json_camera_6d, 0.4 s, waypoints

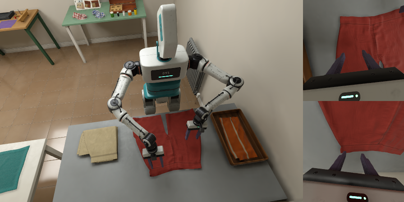R 38 436 990, 19 82 54, 98 -18 -7, 60. L 294 267 1076, -6 75 66, -99 3 -13, 70. Base. Camera 1143, -4 -57 -82
{"right": {"position": [0.038, 0.436, 0.990], "rotation": [-0.041, -0.539, 0.842, 0.980, -0.184, -0.070], "gripper": 0.060}, "left": {"position": [0.294, 0.267, 1.076], "rotation": [0.118, 0.663, -0.740, -0.991, 0.034, -0.127], "gripper": 0.070}, "base": [0.000, 0.000, 0.000]}

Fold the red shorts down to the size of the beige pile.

{"right": {"position": [0.087, 0.432, 0.997], "rotation": [-0.061, -0.563, 0.824, 0.987, -0.156, -0.033], "gripper": 0.067}, "left": {"position": [0.226, 0.201, 1.133], "rotation": [0.125, 0.765, -0.631, -0.992, 0.081, -0.099], "gripper": 0.078}, "base": [0.000, 0.000, 0.000]}
